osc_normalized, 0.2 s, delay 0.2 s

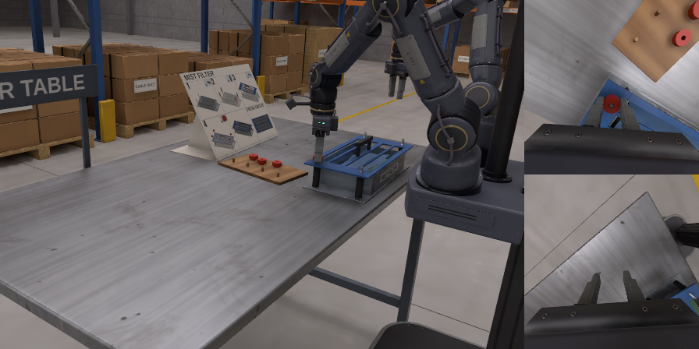R 390 -414 193, 0 0 -100, -82 57 0, 39. L 402 199 95, -1 0 -100, 44 -90 0, 27. Base. Camera -144 1409 491, 49 -81 -33, -85 -53 5

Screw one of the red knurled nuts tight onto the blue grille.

[0.000, 0.000, 0.000, 0.000, 0.000, 0.000, 0.30, 0.000, 0.000, 0.000, 0.004, 0.008, -0.411, 0.61, 0.000, 0.000, 0.000]
